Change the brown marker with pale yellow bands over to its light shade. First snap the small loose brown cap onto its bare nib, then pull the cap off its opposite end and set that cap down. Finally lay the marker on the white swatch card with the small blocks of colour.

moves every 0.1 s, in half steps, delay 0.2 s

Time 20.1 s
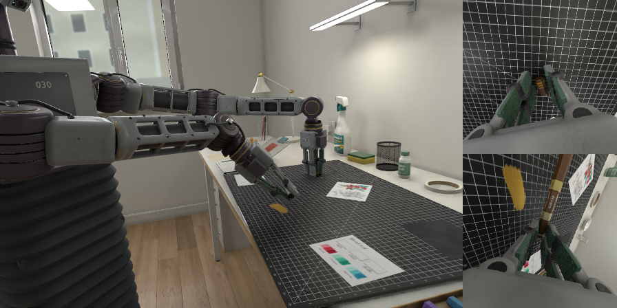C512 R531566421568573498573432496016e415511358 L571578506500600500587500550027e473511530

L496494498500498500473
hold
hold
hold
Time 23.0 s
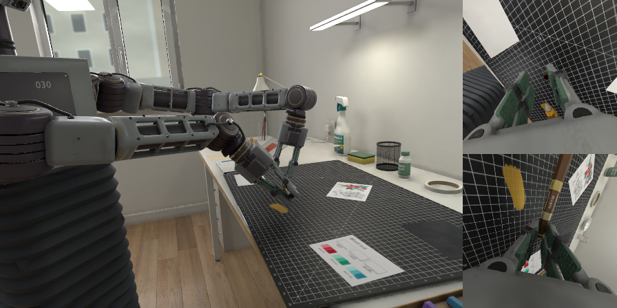C512 R532567421568573498573432496016e415511358 L537566474472596498596527495040e471510532

L497508509468490478500
L498508508468490478500
L498508508466490479500
L496506508471492483500
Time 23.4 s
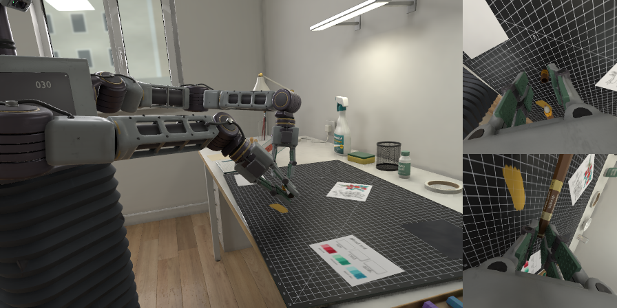C512 R531566421568573498573432496016e415511358 L537569476488596476599512498040e462506545

L497504507482496488500
L497502502490498492500
hold
hold
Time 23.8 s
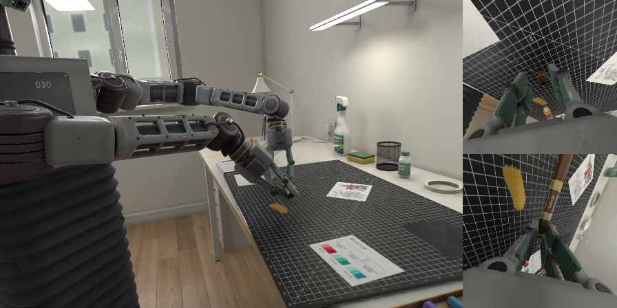C512 R531566421568573498573432496016e415511358 L538571477500591459600500501040e454498554

L498496501
hold
hold
L498506501497496499489
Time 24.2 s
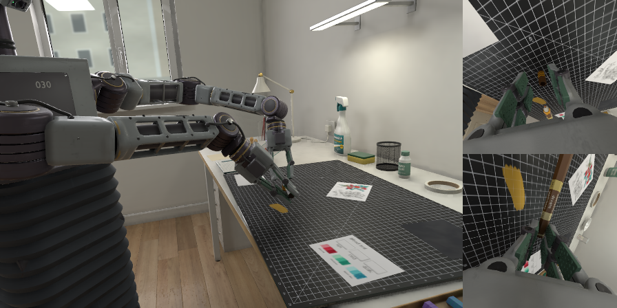C512 R531566421568573498573432496016e415511358 L538571478501591459600500502040e453498555

L498516501497492499487
L499520503500492500500
L501518502500494500500
L500510500
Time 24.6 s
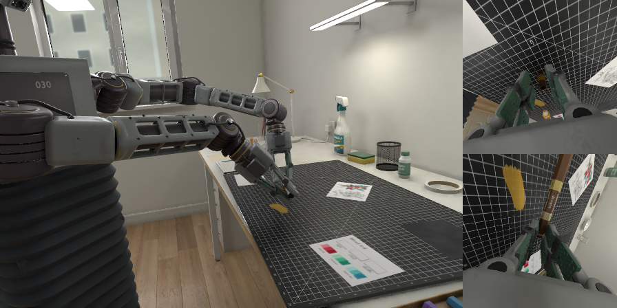C512 R531566421568573498573432496016e415511358 L538574478503591458600500506027e453498555

hold
hold
L496496501500498500473
hold
hold
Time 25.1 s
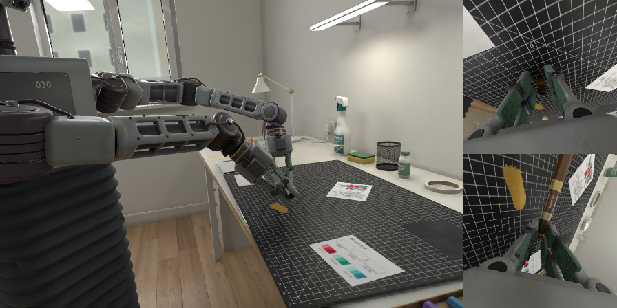C512 R531566421568573498573432496016e415511358 L538576478503590457600500507027e453498555

hold
hold
hold
L498486501502502499500
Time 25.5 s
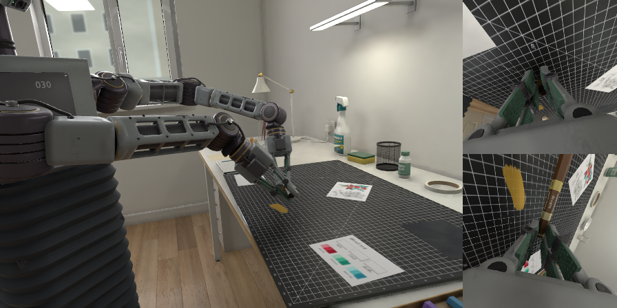C512 R531566421568573498573432496016e415511358 L538576478503590457600500508014e453498555

L498476501505502497500
L500464507512504489500
L499462513520506484500
L499464520528508481500
L499468527532510480500
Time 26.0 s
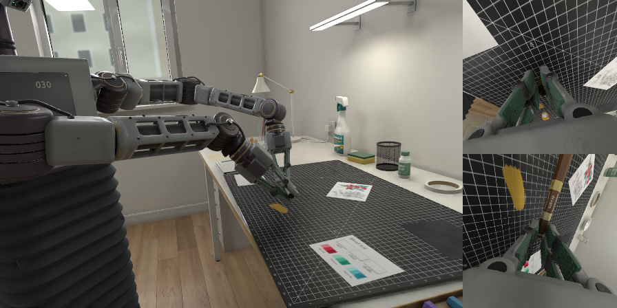C512 R531567421568573498573432496016e415511358 L538572479506592461600496506014e452497555

L500476532534510482500
L499482534532510483500
L501484536533510485500
L500486539535510483500
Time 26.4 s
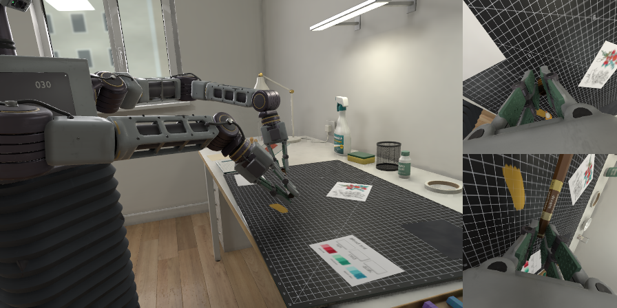C512 R531566421568573498573432496016e415511358 L539566486518597485598481496014e450493557

L499488537536510485500
L499492537537510487500
L499494537537510487500
L500496539535510488500
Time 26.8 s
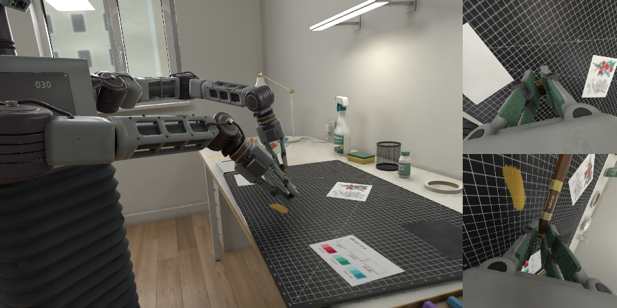C512 R531566421568573498573432496016e415511358 L539564493528596505595473484014e450492557

L500496539536510489500
L500496539538508491500
L497498538538508491500
L497500538539508493500
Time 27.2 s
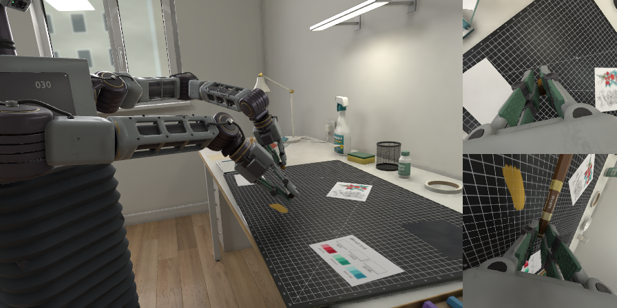C512 R531566421568573498573432496016e415511358 L540563502538588530590472468014e450493557

L499502537539506493500
L499506537540506494500
L498508536540506494500
L499510534538504496500
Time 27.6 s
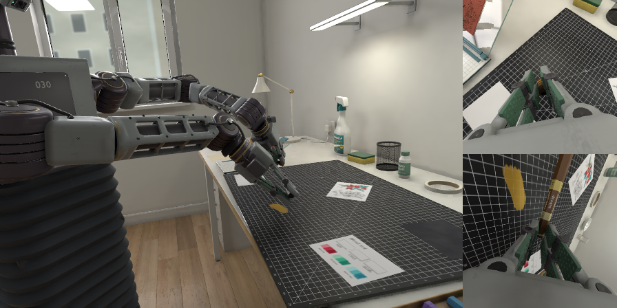C512 R531566421568573498573432496016e415511358 L540564510543576548587478457014e451495556

L497516531539502497500
L498518526539502497500
L498522518535502498500
L497524514528502498500
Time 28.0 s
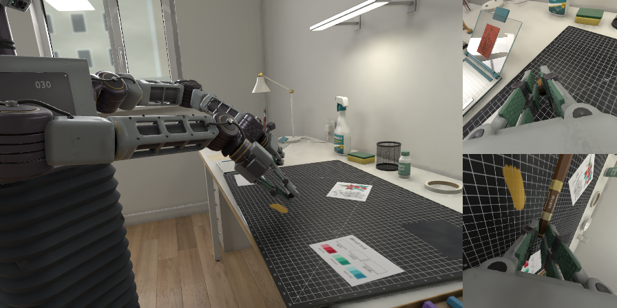C512 R531566421568573498573432496016e415511358 L540567518547558567585489449014e454501554

L497518507518500498500
L497508502507500500500
L497502499
L497500499
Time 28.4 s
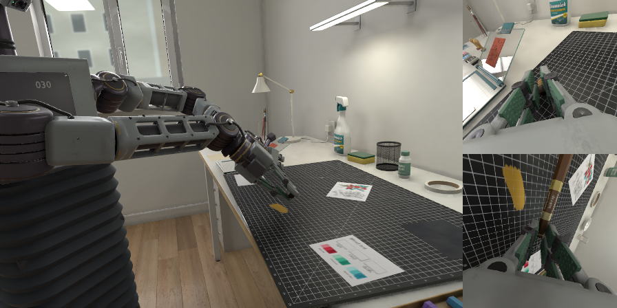C512 R531566421568573498573432496016e415511358 L540573521548542577585499447014e457509550

hold
hold
hold
L497504499
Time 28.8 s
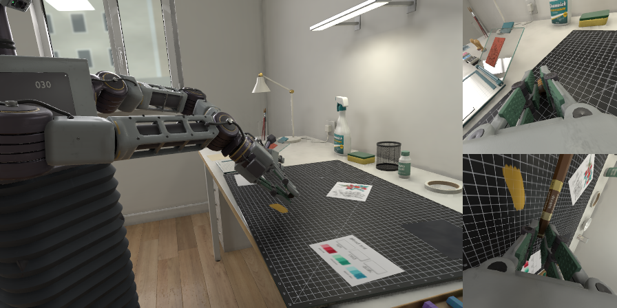C512 R531566421568573498573432496016e415511358 L540574521548542577585500447014e457509550

L497512499
L497512499
L497504499502500499516
hold
L497500499500500500500
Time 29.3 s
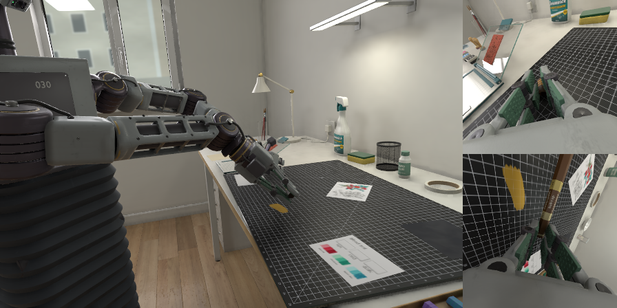C512 R531566421568573498573432496016e415511358 L540576521548542577585500447014e457510550

hold
hold
hold
L497486502497500502508
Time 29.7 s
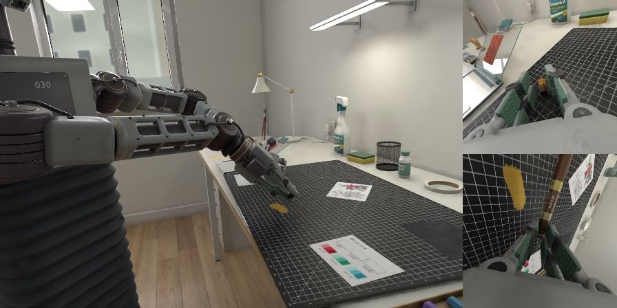C512 R531566421568573498573432496016e415511358 L540576521548541577585500447029e457510549

L497474502492500506510
L498470501481500511500
L500480500472500516500
L501486504468500520500
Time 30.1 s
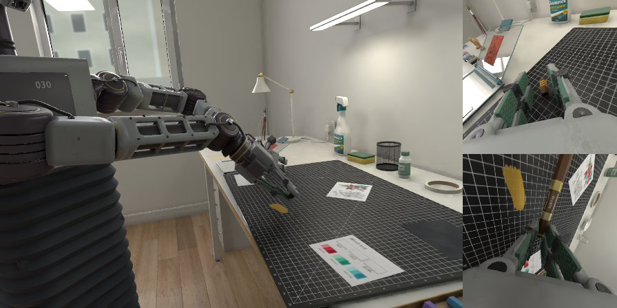C512 R532567421568573498573432496016e415511358 L540574521548544576585500447040e456508551

L502488506467500523500
L503490505467500523500
L503490505466500521500
L502492506466502521500
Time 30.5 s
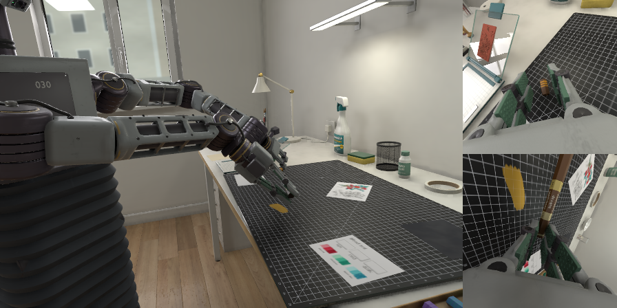C512 R531566421568573498573432496016e415511358 L540571522540566564585500447040e453499555

L503490508468502520500
L503492508468500520500
L503494508466500521500
L503494508466500521500
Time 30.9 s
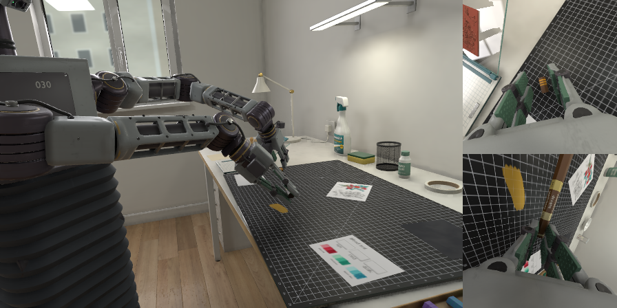C512 R531566421568573498573432496016e415511358 L542570523527587542584500446040e449492558

L503494508466502521500
L502498506467502523500
L502500506469500522500
L499504503474500515500
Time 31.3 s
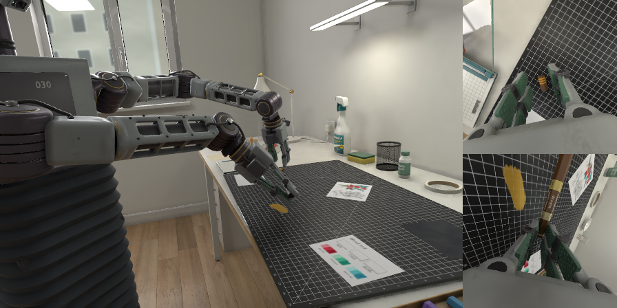C512 R531566421568573498573432496016e415511358 L543570525512598518584500446040e448490558

L498504501481500511500
L497502502490500507500
L498498501
L497498499500500500500
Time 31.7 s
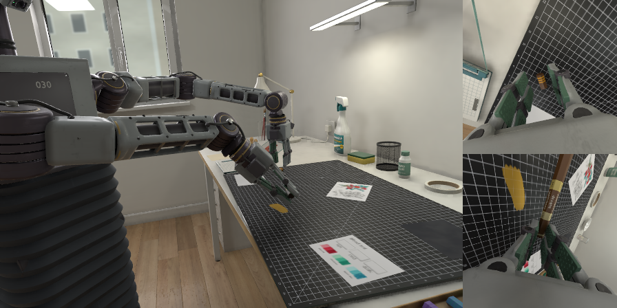C512 R531566421568573498573432496016e415511358 L544571525502600502584499446040e449492558

hold
L497496499500500500500
hold
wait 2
L498510497500500500491
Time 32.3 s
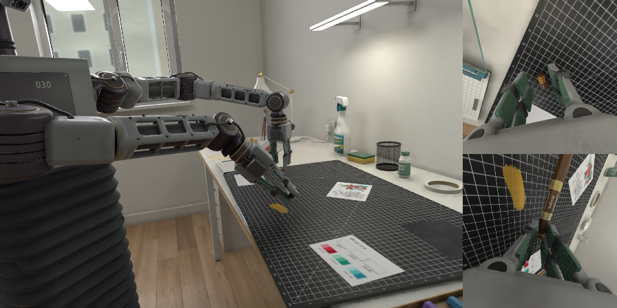C512 R531566421568573498573432496016e415511358 L544571526500600500584500446040e450492557

L497522495500502500487
L497526495
L497522499
L497512499
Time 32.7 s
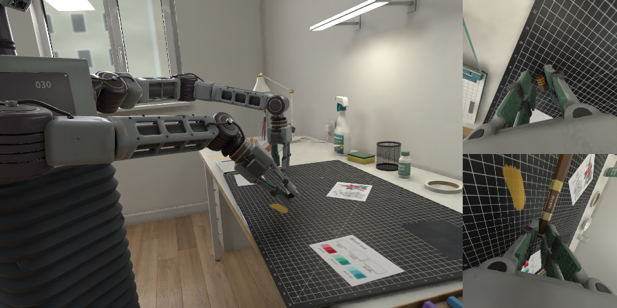C512 R531566421568573498573432496016e415511358 L544576525500600500583500445027e451494557

hold
hold
L497494499500500500473
hold
L498496501
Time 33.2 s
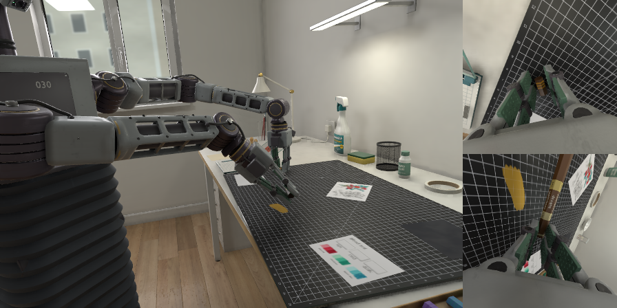C512 R531566421568573498573432496016e415511358 L544578525500600500584500445027e451495557

hold
hold
hold
L496486498500498500500
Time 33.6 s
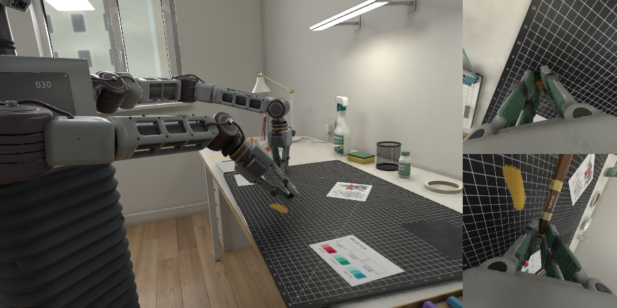C512 R531566421568573498573432496016e415511358 L544578525500600500584500445015e451495557

L495474493501496502500
L494454477501490504500
L492442457501482509500
L488444430503474515500
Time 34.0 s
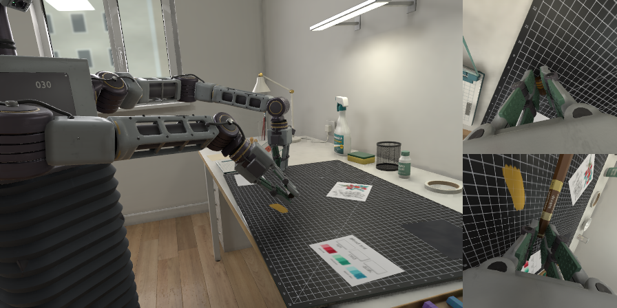C512 R531567421568573498573432496016e415511358 L543574524499600501585501447014e451494556

L484460406505470518500e545546459
L482474393506468520500e555550445
L485484389507468517500e556548440
L485496389507468517500
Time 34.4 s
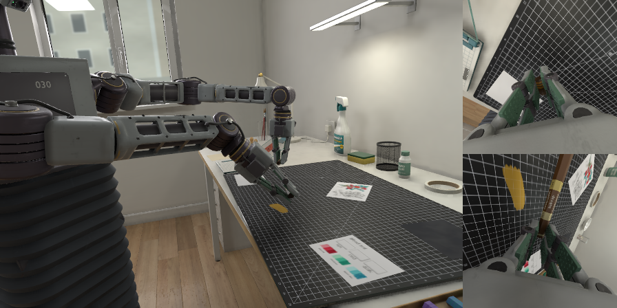C512 R531566421568573498573432496016e415511358 L541565508488599501593512465014e459502550

L485498389507470517500
L487498400509474516500
L489498413508480512500
L491498441505488507500
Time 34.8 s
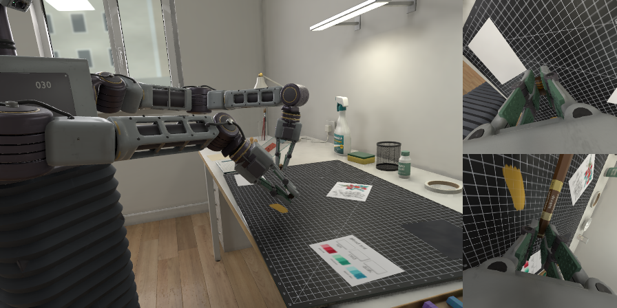C512 R532566421568573498573432496016e415511358 L539564484474597502596526487014e469511536

L493498468
L495498486497498499500
hold
L499496498
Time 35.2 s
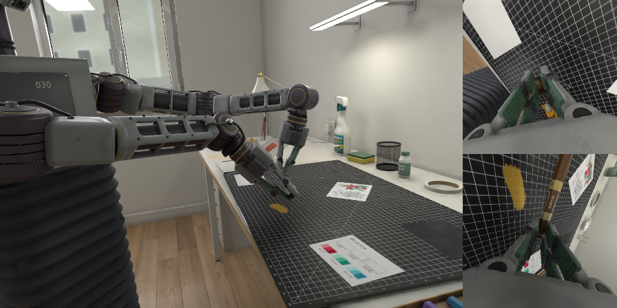C512 R531566421568573498573432496016e415511358 L537565474470595503595531495014e472513530

hold
hold
hold
L495494496
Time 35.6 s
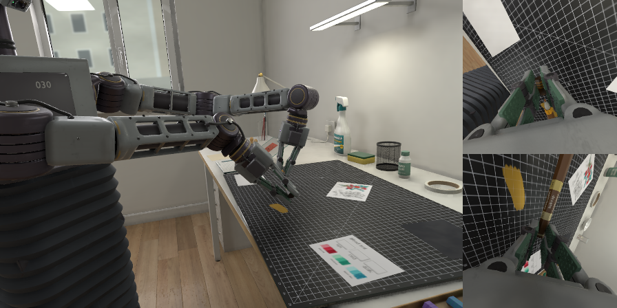C512 R531566421568573498573432496016e415511358 L538565473470595502595530495014e472514530

L495494489503498501500
L495494479
L495494472
L496494469
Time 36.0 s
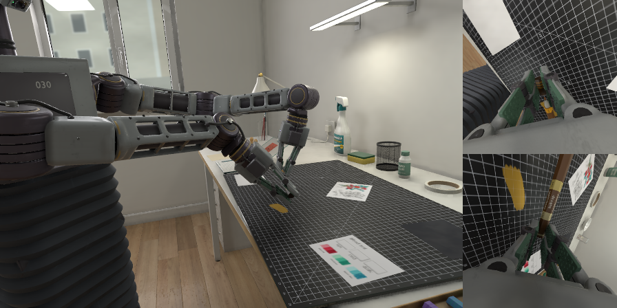C512 R531566421568573498573432496016e415511358 L537565471469595503595531497014e473514528

L496494469
L494496470
L495498472
L496496473
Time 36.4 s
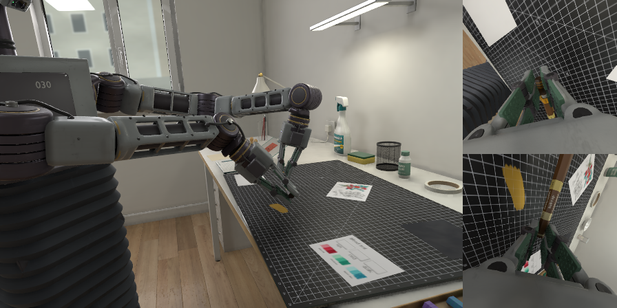C512 R531566420568573497573432496016e415511358 L537564464469595504595531497014e475515524

L496496476
L495494479
L495494482
hold
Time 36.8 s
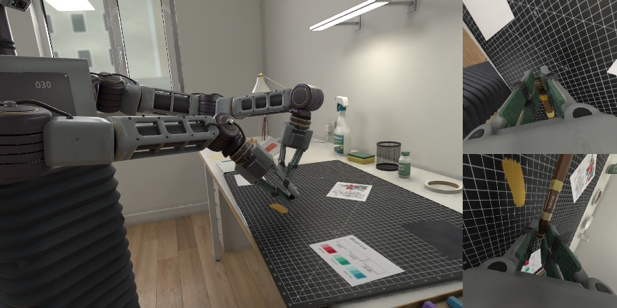C512 R532567419568573496573432495016e415511357 L537564461469595505595531497014e476516522

L495496486
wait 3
L496494501
L497494514
L497494517
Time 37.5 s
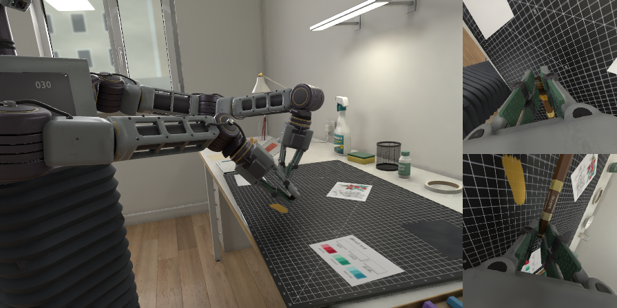C512 R532567418568573496573432495016e415511357 L537565461469595505595531497014e476516522

L497496514
hold
hold
hold
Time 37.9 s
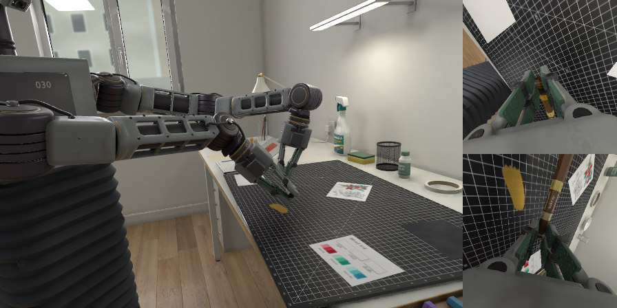C512 R531566421568573497573432495016e415511358 L537564464469595503595531497014e475516524

L498496504
L498496504502498499516
hold
L497496502500500500500
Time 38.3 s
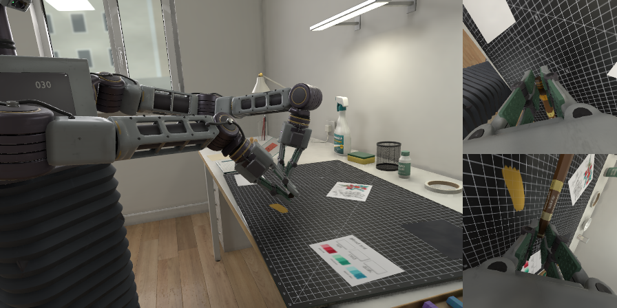C512 R531566421568573497573432495016e415511358 L537564464469595503595531497016e475515524

hold
hold
hold
L498496487494498499500
L497494471490496500500
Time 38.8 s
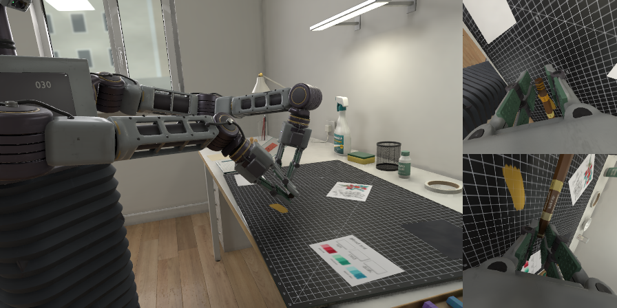C512 R531566421568573498573432496016e415511358 L537564464469595503595531497030e475515524

L496492445480494499500e506508484
L496490423471492500500e505510482
L493492412467490501500e505512482
L492496418467490501500e501518484
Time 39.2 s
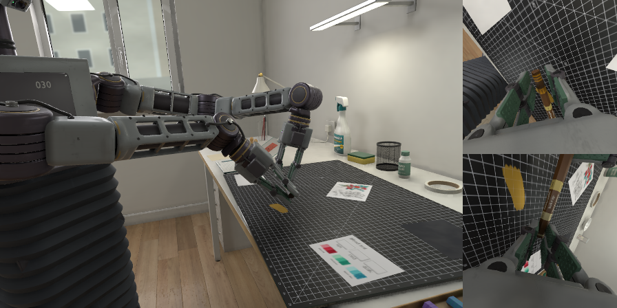C512 R531566421568573498573432496016e415511358 L537564456470595491595530497030e475517522

L493498437474492501500
L494496460483496500500
L496496481
hold
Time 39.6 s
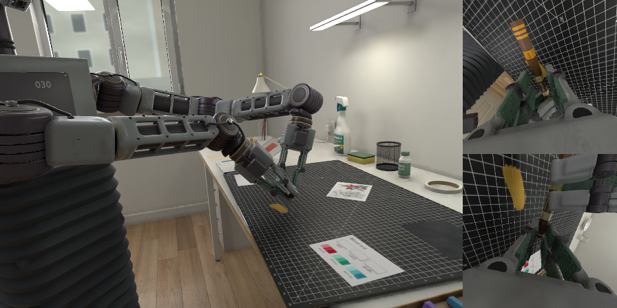C512 R531566421568573498573432496016e415511358 L536564442470591472595531497030e475519521

L496498498
hold
L497496499
hold
hold
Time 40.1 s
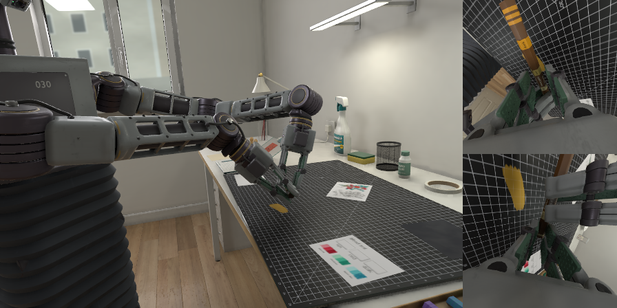C512 R531566421568573498573432496016e415511358 L536564439470590469595530496030e475520520

L499496498500498500500
L499496498499496498470
L499496498
hold
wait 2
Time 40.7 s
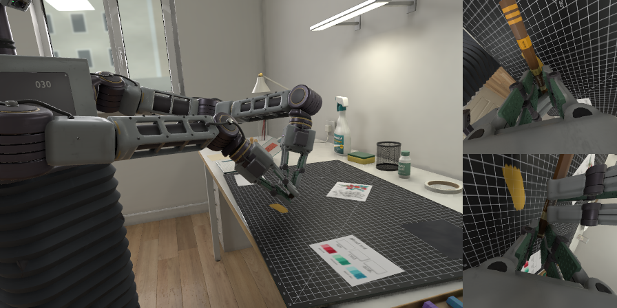C512 R531566421568573497573432496016e415511358 L536564439471590468595530498016e475520521

hold
R496496491
R496496481
R495496467
R494498460
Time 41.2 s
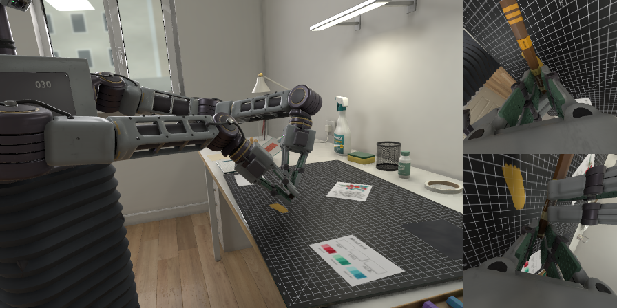C512 R531566420568573498573432496016e415511357 L536564438471590468595530498015e475520521

R493498461501500504500
R491500465501500512500
R481506469500500524500
R471514476499500534500
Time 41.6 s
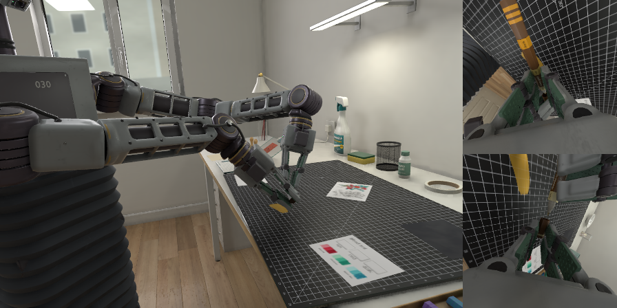C512 R530567411566575498575434495016e413511351 L536564439471590468595530498015e475520521

R465518485500498539500e511490526
R464520491501498540500
R469524494500500539500
R474528498499500534500 L497494499
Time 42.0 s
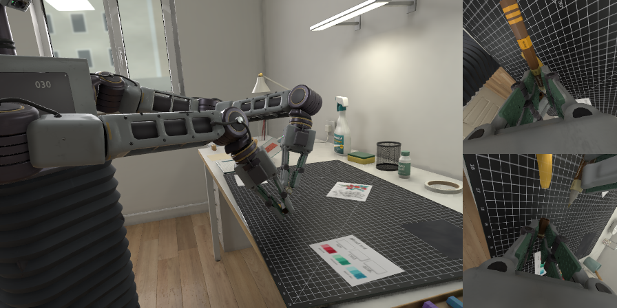C512 R524571408543590499590457496016e414510354 L536564439471590468595530498015e475520521

R484522499500498522500
R492516498
R496508498499500503500
hold
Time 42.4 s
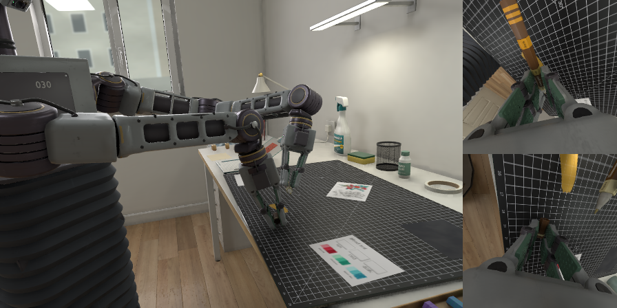C512 R521577407526596500596474497016e416511361 L536563439471590468595530498015e475520521

R496498501
hold
R496496498
hold
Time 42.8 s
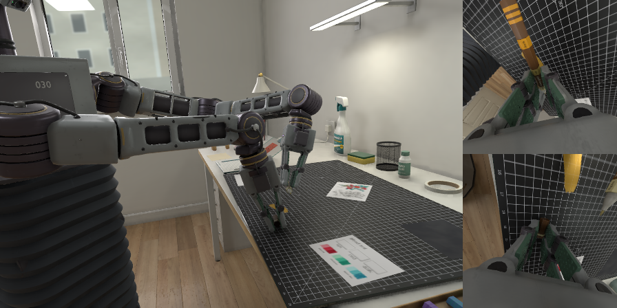C512 R521578408526597499597474497016e416511362 L536563439471590468595530498015e475520521

hold
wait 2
R496500501
R496502501500500500514
hold
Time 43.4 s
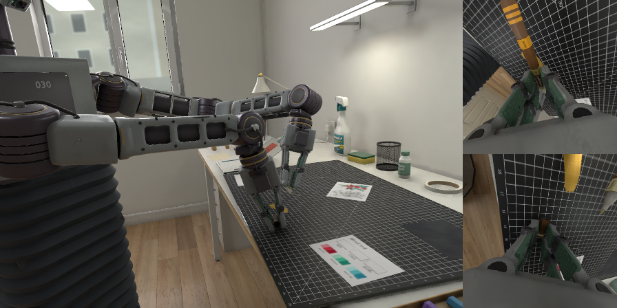C512 R521578407526597499597474497016e416511362 L536563439471590468595530498015e475520521

hold
R496498498
hold
hold
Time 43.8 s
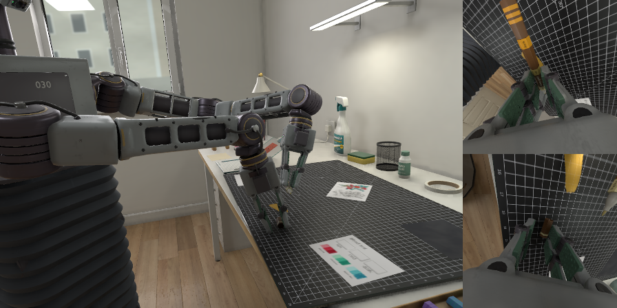C512 R521578407526597499597474497029e416512363 L536563439471590468595530498015e475520521

R496484498500500500505 L505494475501494497500
R492466498500500500517 L513492448503490493500
R478440496 L518490420505486489500
R460422491500498500518e494470448 L522488402504482488500
R443422488e486470434 L523488399503482486500
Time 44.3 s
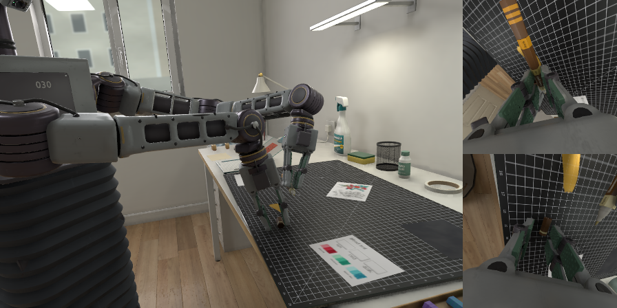C512 R521575407526597499597474497040e416510361 L538563434474591468596528501015e476521517

R433436488500498500500e485478435 L521490408503482486500
R424444489500496500500 L524492411503482486500
R413446487 L525494405503480486500
R405446485499496503500 L526494397500480486500
